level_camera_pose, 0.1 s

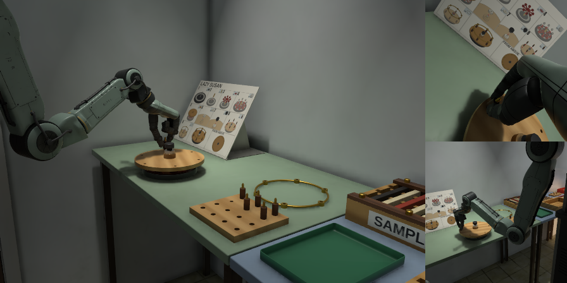R -168 300 1251, 5 100 4, 79 -6 61, 1, tips 19 42 148, 22 70 150, 8 54 76, -13 52 68. Base. Camera 380, 0 23 97, 100 -1 0
R458575563505600504579494561001t500500500i500500500m500500500r500500500 B500500500

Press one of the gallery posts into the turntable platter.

R458576563505600504579494561000t504513496i502488496
